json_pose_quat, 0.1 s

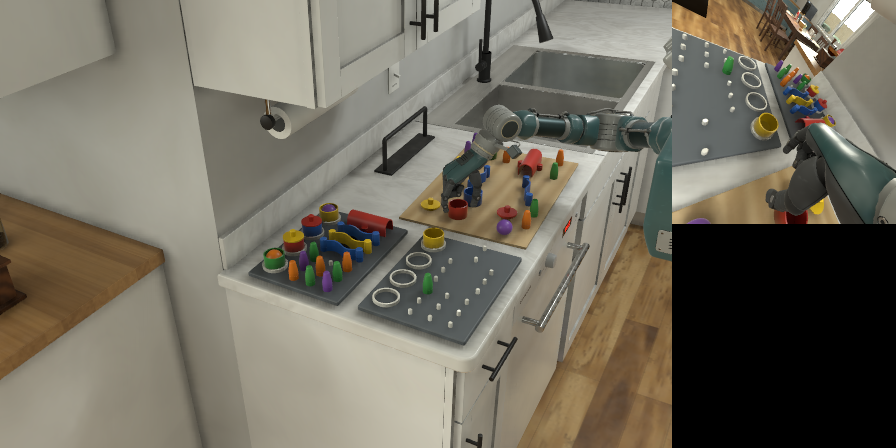R 552 -75 85, 1 0 -100, 66 75 1, 37, tips 15 11 124, 15 83 125, 6 43 74, -10 41 65, -22 40 57. Base. Camera -31 1332 955, 48 -71 -52, -84 -53 -5
{"arm": {"position": [0.552, -0.075, 0.085], "rotation": [0.006, 0.356, 0.935, 0.003], "gripper": 0.037, "thumb": [0.015, 0.011, 0.124], "index": [0.015, 0.083, 0.125], "middle": [0.006, 0.043, 0.074], "ring": [-0.010, 0.041, 0.065], "little": [-0.022, 0.040, 0.057]}, "base": [0.000, 0.000, 0.000]}

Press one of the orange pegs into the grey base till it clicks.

{"arm": {"position": [0.540, -0.127, 0.085], "rotation": [0.005, 0.353, 0.936, 0.003], "middle": [0.006, 0.044, 0.073], "ring": [-0.010, 0.041, 0.066], "little": [-0.022, 0.040, 0.058]}}
